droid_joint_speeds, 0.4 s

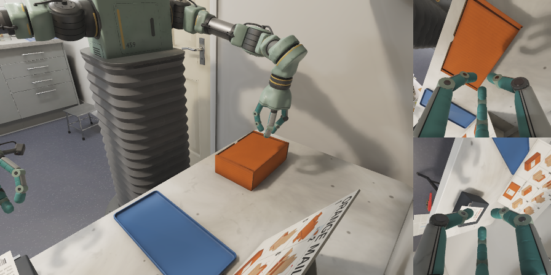R joints 63 97 -95 110 74 -16 24, 433 -517 169, 70 14 -70, 71 5 71, 38, tips 0 -27 147, 23 13 146, -23 13 146. L joints 75 20 -73 63 121 -123 -28, 585 147 172, -14 -2 -99, 37 93 -7, 23, tips 0 19 146, 17 -10 146, -17 -10 146. Torso joints 396. Base. Camera 993 -443 538, -67 56 -49, 65 76 -1

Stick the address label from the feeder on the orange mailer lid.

[-0.09, -0.01, 0.03, -0.20, 0.50, 0.15, -0.61, 0.73, 0.000, 0.000, 0.000, 0.000, 0.000, 0.000, 0.000, 0.000, 0.000, 0.00, 0.00, 0.00, 0.00, 0.00, 0.00, 0.00, 0.84, 0.000, 0.000, 0.000, 0.000, 0.000, 0.000, 0.000, 0.000, 0.000, 0.000, 0.000, 0.000, 0.000]
